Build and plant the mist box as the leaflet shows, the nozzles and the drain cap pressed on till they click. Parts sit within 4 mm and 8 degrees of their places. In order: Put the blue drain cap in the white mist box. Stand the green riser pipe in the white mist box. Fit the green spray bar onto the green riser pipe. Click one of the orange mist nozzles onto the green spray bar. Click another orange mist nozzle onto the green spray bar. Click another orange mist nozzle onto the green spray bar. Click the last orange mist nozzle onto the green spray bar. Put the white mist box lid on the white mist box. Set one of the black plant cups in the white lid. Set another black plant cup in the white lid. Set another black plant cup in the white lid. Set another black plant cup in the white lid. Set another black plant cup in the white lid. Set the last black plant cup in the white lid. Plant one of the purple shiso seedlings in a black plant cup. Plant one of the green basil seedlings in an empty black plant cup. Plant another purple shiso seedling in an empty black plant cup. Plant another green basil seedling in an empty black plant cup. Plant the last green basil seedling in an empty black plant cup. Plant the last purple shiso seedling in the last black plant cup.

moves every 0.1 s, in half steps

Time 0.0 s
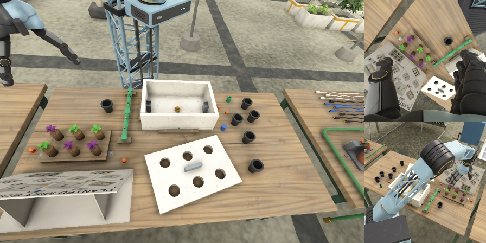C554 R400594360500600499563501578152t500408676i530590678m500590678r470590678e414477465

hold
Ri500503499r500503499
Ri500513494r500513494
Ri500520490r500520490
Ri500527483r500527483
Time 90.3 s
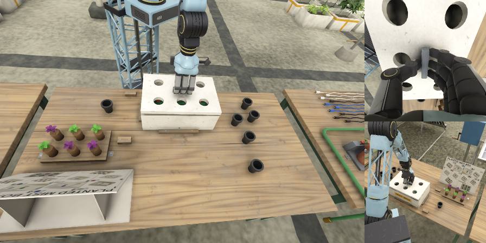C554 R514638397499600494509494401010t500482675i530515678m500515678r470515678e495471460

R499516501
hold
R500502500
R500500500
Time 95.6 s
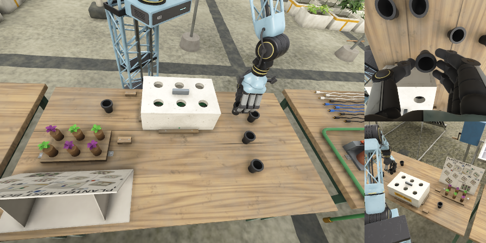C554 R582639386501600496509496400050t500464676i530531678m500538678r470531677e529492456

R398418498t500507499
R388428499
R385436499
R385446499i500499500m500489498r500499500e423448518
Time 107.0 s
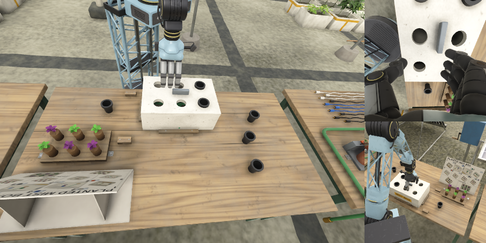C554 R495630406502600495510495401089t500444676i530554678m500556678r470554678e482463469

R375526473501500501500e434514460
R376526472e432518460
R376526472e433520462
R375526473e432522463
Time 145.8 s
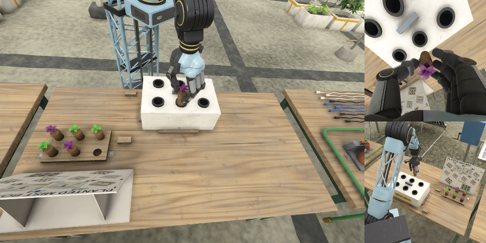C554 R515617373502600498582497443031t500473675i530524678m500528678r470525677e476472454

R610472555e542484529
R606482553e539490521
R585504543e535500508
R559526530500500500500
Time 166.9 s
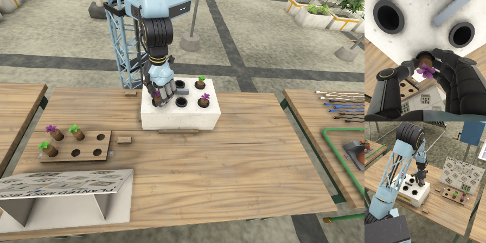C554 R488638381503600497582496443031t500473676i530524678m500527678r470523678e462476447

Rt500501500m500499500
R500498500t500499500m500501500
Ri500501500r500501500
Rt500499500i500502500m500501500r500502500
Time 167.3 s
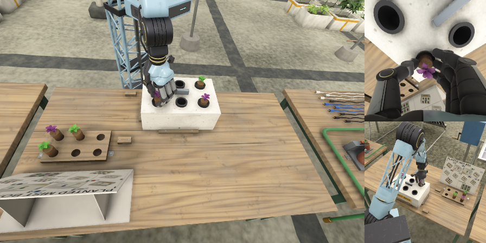C554 R488638381503600497582496443033t500472676i530524678m500528679r470523678e462476448

R500496500t500499500m500501500
R500480500t500496500i500505500m500503500r500506500
R500462500t500493500i500508500m500506500r500509500
R499438499t500490500i500510500m500509499r500511500
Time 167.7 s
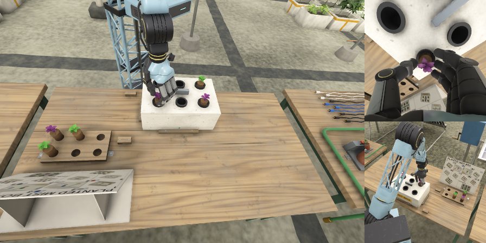C554 R488634381503600497582496443039t500469676i530529678m500531679r470529678e462474450

R490428496t500489500i500511500m500510499r500512500
R459440483t500488500i500511500m500511500r500512500
R426466469t500488500i500511500m500511500r500511500
R398494457501500499500m500507500
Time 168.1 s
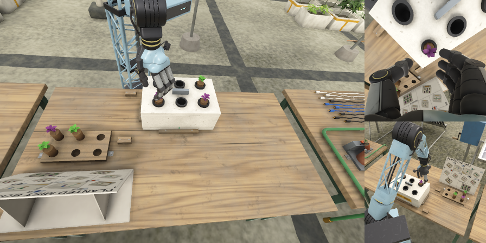C554 R480623378502600497582496443065t500456676i530542678m500544678r470543678e457469456

R388512452m500503500
R385522452
R385526452e437536469
R387526451e436538470
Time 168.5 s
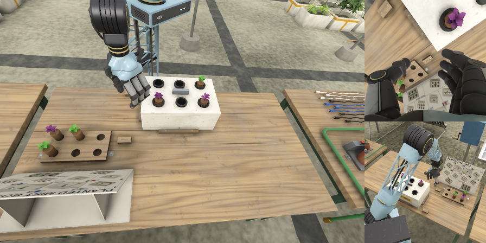C554 R457626368503600498582496443073t500451676i530546678m500547678r470546678e445475451

R387526451
R387526451
R385528452501500501500
R385528452
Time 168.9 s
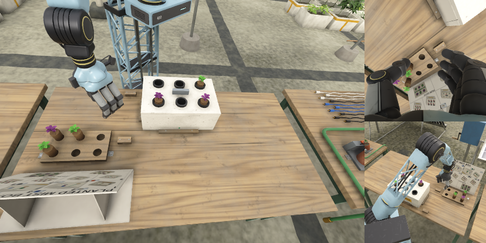C554 R433632358503600498582496443073t500451676i530546678m500547678r470547678e432484445

R388528452
R389532454
R396538455
R420550466
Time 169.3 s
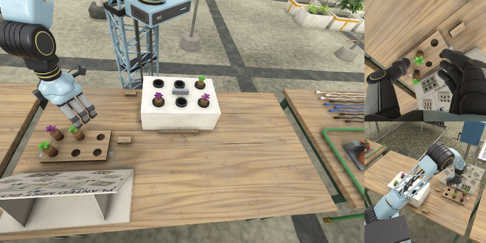C554 R411638349503600499582497443073t500451676i530546678m500547678r470547678e420496439

R445556477
R476548490
R493532496
R501516501
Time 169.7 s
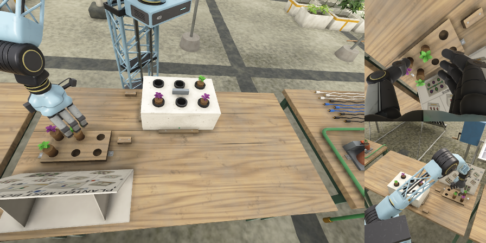C554 R403648345503600499582497443073t500451676i530546678m500547678r470547678e416505434

hold
hold
hold
R504518502t500502500i500498500m500498500r500498500
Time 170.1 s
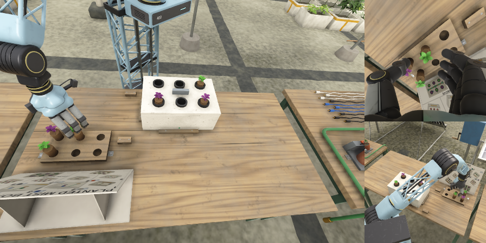C554 R403649346503600498582497443073t500451676i530546678m500547678r470546678e416505434

R506540503t500505500i500495500m500495500r500495500
R507562504t500509500i500492500m500492500r500491500
R506564503t500511500i500490500m500490500r500489500
R503552500t500512500i500489500m500489500r500489500
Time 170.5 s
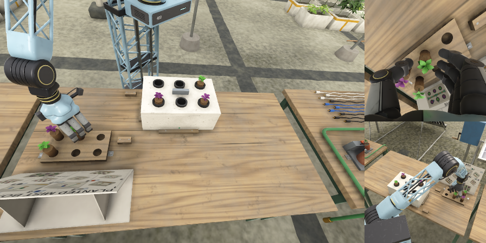C554 R405661346503600499582497443055t500460676i530537678m500538678r470537678e416510431

R500536500t500512500i500488500m500488500r500489500
R499518501t500512500i500488500m500488500r500489500
R500506503t500512500i500489500m500488500r500489500
Rt500503499i500499500m500499500r500499500
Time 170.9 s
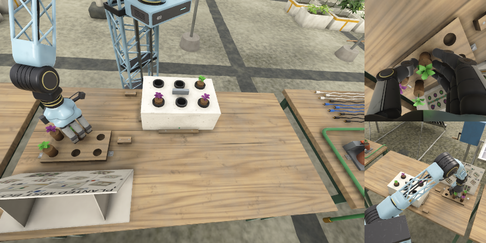C554 R404664346503600498582497443031t500472677i530524678m500527679r470524678e415514429

Rt500504499i500501500m500499499r500500499
Rt500503498m500498498
R500496500t500505499i500497500m500494499r500497500
R500480500
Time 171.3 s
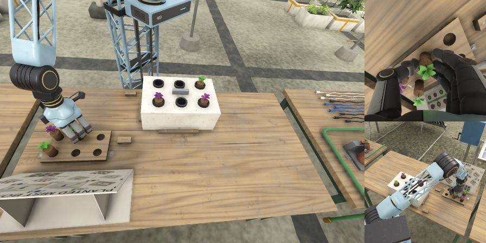C554 R404664346503600498582497443031t500473676i530524678m500528678r470524678e415513429

R503460503e498474516
R519436517e508450528
R539422532m500494498
R565422548
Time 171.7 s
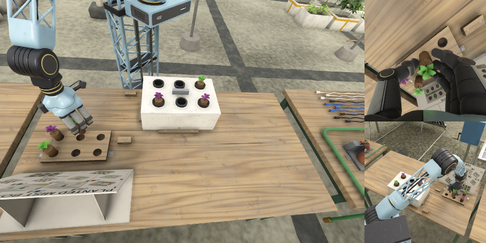C554 R409651350503600498582497443031t500473676i530522678m500527679r470522678e417504434

R579432563
R586444570
R587448571
R590452574
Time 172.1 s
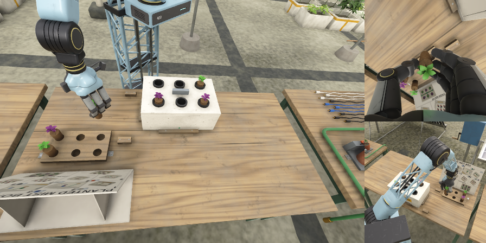C554 R427639364502600497582497443031t500473676i530522678m500527678r470522678e427487444

R590452574
R589454573
R590454571
R589454573
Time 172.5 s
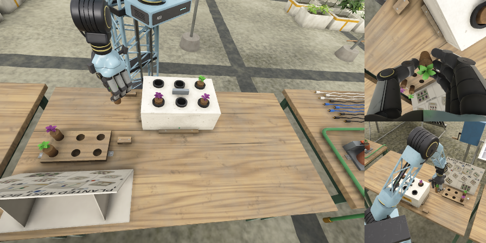C554 R446630379502600497582497443031t500473676i530522678m500527678r470522678e439474454

R589452573
R589452573
R590452571e542456562
R590454571e540458565
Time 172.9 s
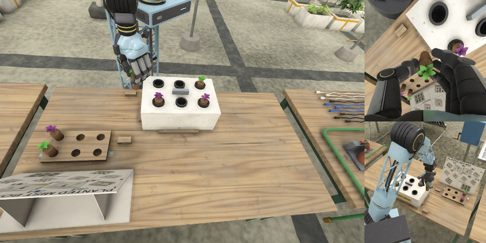C554 R464620394502600497582497443031t500473676i530522678m500527678r470522678e449463467

R589456570
R588462569
R581472564
R562498551
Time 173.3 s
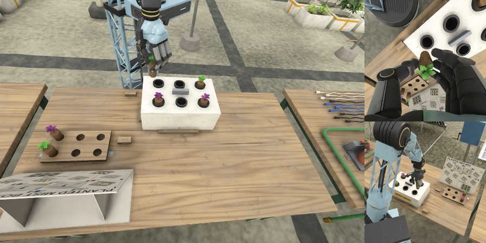C554 R481613408502600498582497443031t500473676i530522678m500527678r470522678e458456480

R540522533
R519532515
R507528504
hold
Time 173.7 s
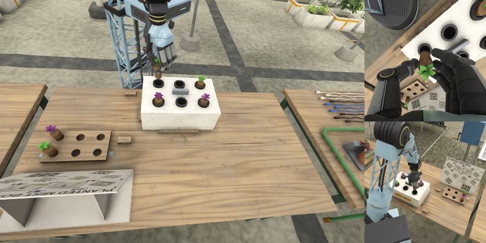C554 R485619411503600498582497443031t500473676i530522678m500527678r470522678e461457478

R500506500
hold
R500500500
R500502500
R501516501
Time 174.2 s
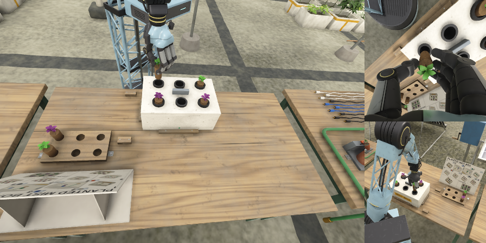C554 R485619411503600498582497443031t500473676i530522678m500527678r470522678e460458477

R501534501499500499500
R501548501497500497500
R500554503
R499556501
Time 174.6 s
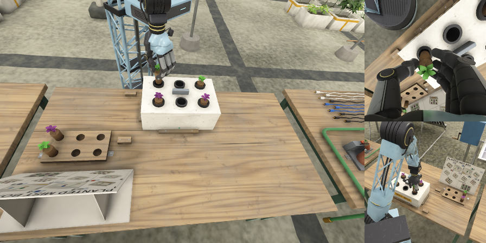C554 R485628411504600497582495443031t500473676i530522678m500527678r470522678e460461470

R500554500
R500546500
R499532501
R499516501
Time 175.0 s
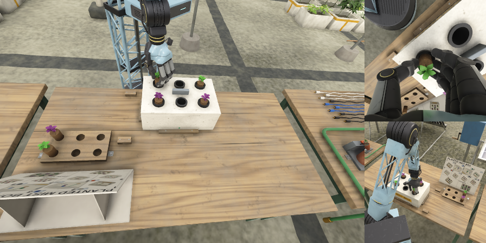C554 R485638411504600497582495443031t500473676i530522678m500527678r470522678e462466462

R500504500
hold
hold
Rt500503500m500495499
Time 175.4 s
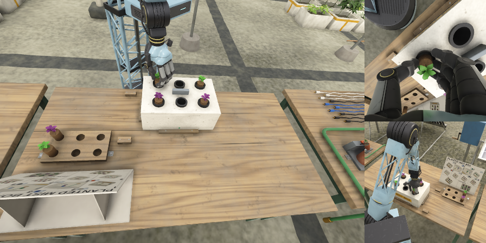C554 R485638411504600497582495443031t500473676i530522678m500527678r470522678e462466461

R500498500t500501500m500498500
Rt500500499m500501500
Rt500499500i500501500r500501500
Ri500502500m500501500r500502500
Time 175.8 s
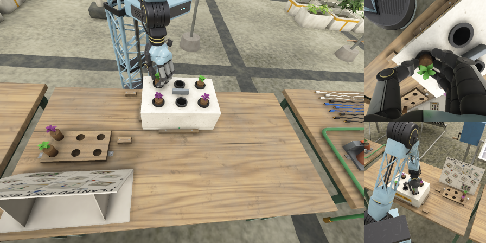C554 R485638411504600497582495443033t500472676i530522678m500529679r470522678e462466461

R500496500t500498500m500501500
R500480500t500497500i500504500m500503500r500504500
R500462500t500494499i500508500m500506499r500508500
R497438500t500491499i500511500m500508499r500511500
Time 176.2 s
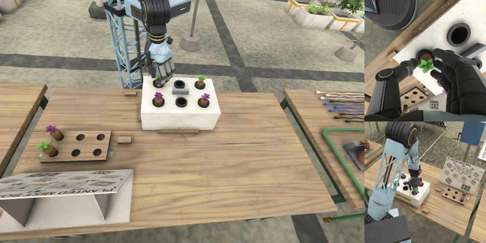C554 R485634411504600497582495443039t500469676i530527678m500532679r470527678e461464465

R492428494t500489500i500512500m500510500r500512500
R465438469500498500500t500488500i500512500m500511500r500512500
R438462443500496500500t500488500i500511500m500511500r500512500
R414488424t500491500i500509500r500509500e444516476
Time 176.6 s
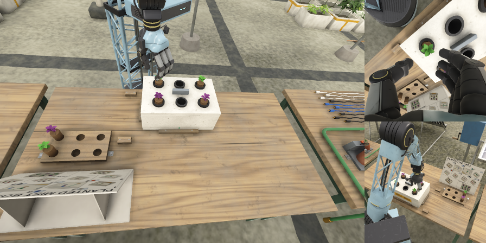C554 R479622405504600497583495444064t500457676i530542678m500544678r470542678e457460473

R406504419501496499500t500494500m500504500e440528458
R404514417500496500500m500501500e442534451
R404518417501494501500
R404518417500494503500
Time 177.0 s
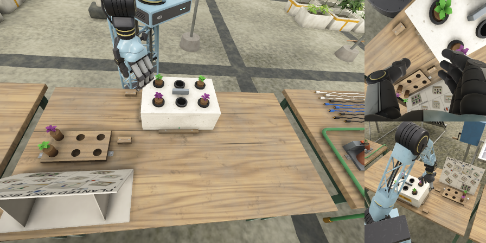C554 R459624389504600498585495447073t500451676i530547678m500547678r470547678e444466464

R404518417499496501500
R406518419499496501500
R404520417499496501500
R404520417499496501500
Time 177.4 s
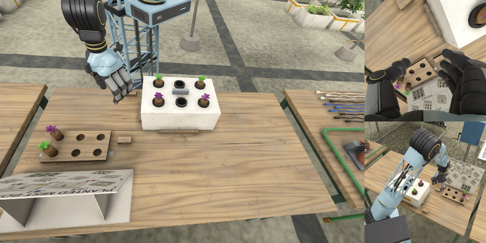C554 R439628372504600499586496450073t500451676i530547678m500547678r470547678e434476454

R404518417499494501500
R406518419
R407518417499496501500
R406520416499496501500
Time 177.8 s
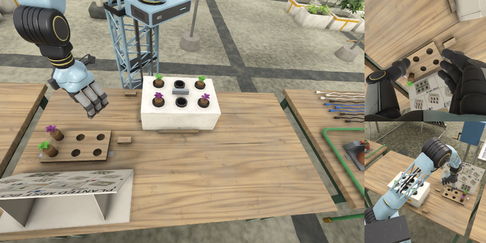C554 R420632355504600499588496453073t500451676i530547678m500547678r470547678e423488444

R406518416499494501500e450574459
R404520417499494501500e450580459
R406520419499496501500e456584459
R409526419499496501500
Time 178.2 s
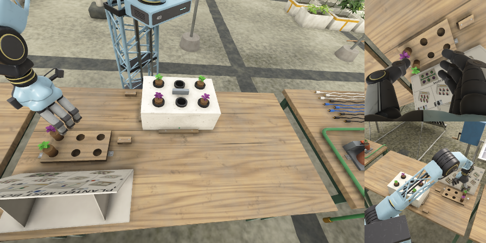C554 R400636338504600499590496456073t500451676i530547678m500547678r470547678e413505436

R413532423497496503500
R431546439497496503500
R454552461
R479546481
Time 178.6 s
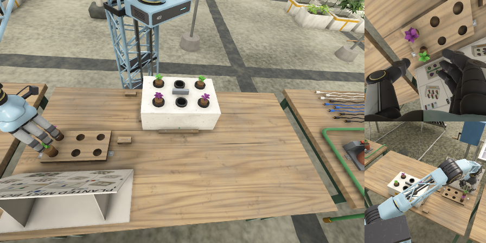C554 R385644326503600499591497458073t500451676i530547678m500547678r470547678e408524427

R493532493
R501516499
hold
hold
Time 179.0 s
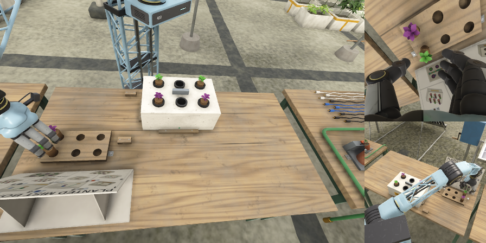C554 R384649325503600499591497458073t500451676i530547678m500547678r470547678e407527426

hold
hold
R501500501
R501510501t500504500i500497500m500496500r500497500
R501530504t500507500i500493500m500493500r500493500
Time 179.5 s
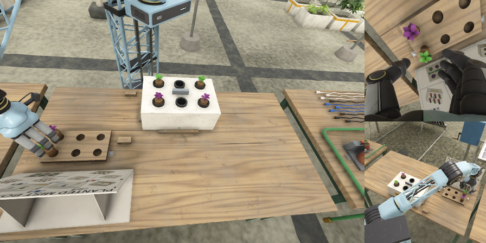C554 R384649325503600498591497458072t500452676i530546678m500547678r470546678e407527426

R503550506t500510500i500490500m500490500r500490500
R501564504t500511500i500489500m500489500r500489500
R501560504t500512500i500488500m500489500r500488500
R500546503t500512500i500488500m500489500r500488500
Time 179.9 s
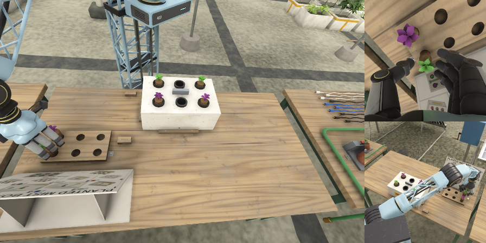C554 R385661326503600499591497458048t500463676i530534678m500534678r470534678e407533424

R500524500t500512500i500488500m500489500r500488500
Rt500504500i500498500m500497500r500498500
Rt500504499i500498499m500497499r500498499
R500500500
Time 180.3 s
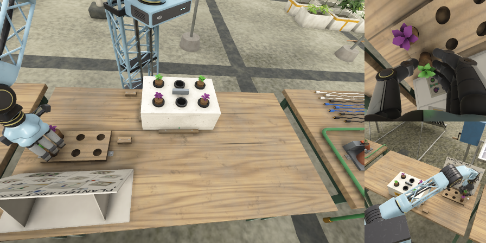C554 R385664326503600499591497458032t500472676i530526678m500527678r470526678e407535423

Rt500504499i500498500m500496499r500498500
Rt500503499
R500488500
R500466500i500499500r500499500
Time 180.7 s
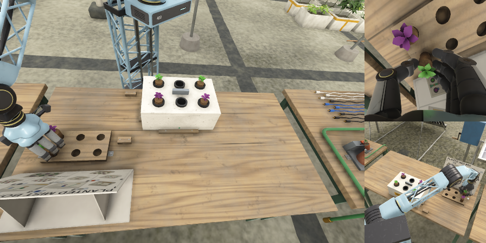C554 R385664326503600499591497458031t500473675i530524678m500527678r470524678e407535423

R515440507
R541418519
R569410531
R588416540
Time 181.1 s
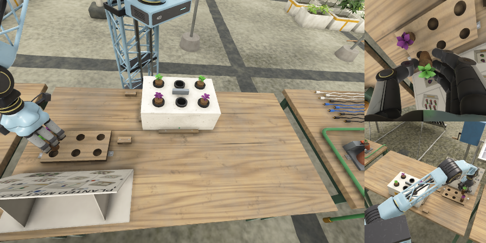C554 R392649329502600498591497458031t500473675i530524678m500527678r470523678e410520428

R602428546e540404536
R606434548
R608438549
R611440549
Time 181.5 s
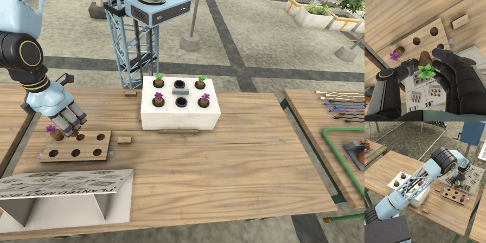C554 R413635338502600498591497458031t500473675i530524678m500527678r470523678e420501435

R611442549
R609444551
R612448551
R615454551
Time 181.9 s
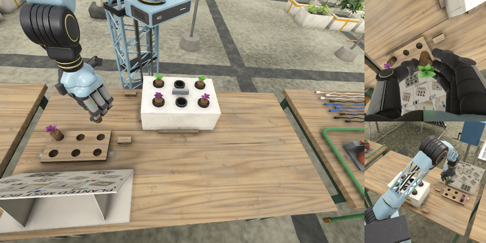C554 R436624349502600498591497458031t500473675i530524678m500527678r470523678e432486443

R616458552
R616462552
R619466552
R619470552e547464529
